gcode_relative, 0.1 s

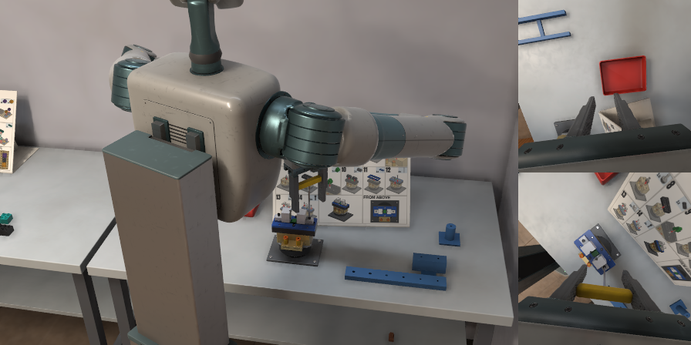R 398 -24 1030, 1 0 -100, 92 -38 1, 79. L 451 238 978, 0 0 -100, 92 39 0, 42. Base. Camera -837 -801 2019, 68 52 -52, 59 -81 -4

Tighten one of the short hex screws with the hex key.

T1 G91 G1 X-0.6 Y-0.4 Z0.0 A0.1 B0.0 C11.5 S69.1
